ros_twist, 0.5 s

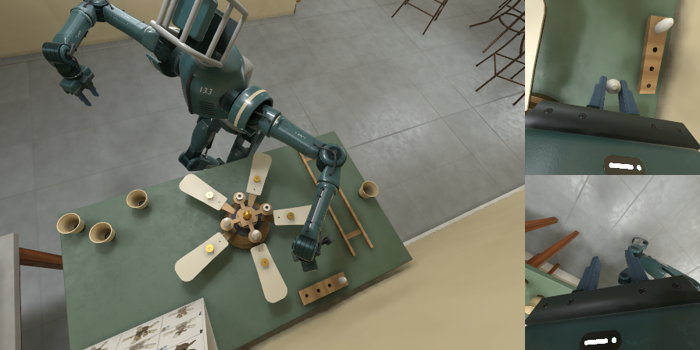R 372 -356 195, 0 0 -100, -91 -42 0, 44. L 271 688 122, -17 23 -96, 62 78 7, 22. Base. Camera 519 558 1024, -39 -20 -90, -64 76 11

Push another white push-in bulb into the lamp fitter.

right_twist: {linear: {x: 0.000, y: 0.000, z: 0.000}, angular: {x: 0.00, y: 0.00, z: 0.00}}
right_gripper: {position: 0.044}
left_twist: {linear: {x: 0.007, y: -0.281, z: 0.117}, angular: {x: -0.23, y: 0.06, z: 1.48}}
left_gripper: {position: 0.000}
cmd_vel: {linear: {x: 0.000, y: 0.000}, angular: {z: 0.000}}
